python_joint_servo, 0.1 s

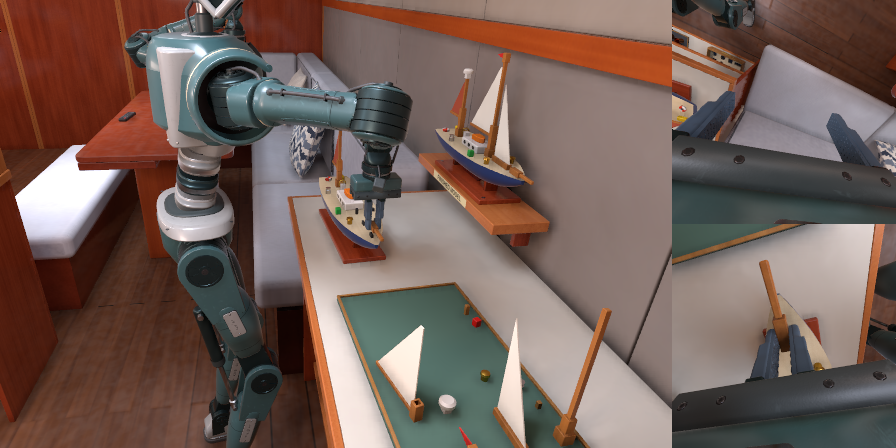R joints 99 58 -121 125 80 -68 -14, 352 -233 132, 0 0 -100, -99 15 0, 13. L joints 89 122 -60 130 -69 111 -168, 174 458 360, 1 -1 -100, 0 100 -1, 110. Torso joints 483. Base. Camera -107 -1139 629, 33 83 -44, 93 -36 2
right.servo_j([1.721, 1.013, -2.109, 2.180, 1.396, -1.186, -0.239])
right.gripper.move(0.013)
left.servo_j([1.556, 2.135, -1.042, 2.276, -1.201, 1.943, -2.925])
left.gripper.move(0.110)
torso.move(0.483)
base.move(0.000, 0.000, 0.000)

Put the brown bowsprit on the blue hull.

right.servo_j([1.698, 0.999, -2.117, 2.172, 1.369, -1.170, -0.242])
right.gripper.move(0.000)
left.servo_j([1.556, 2.135, -1.043, 2.275, -1.202, 1.943, -2.927])
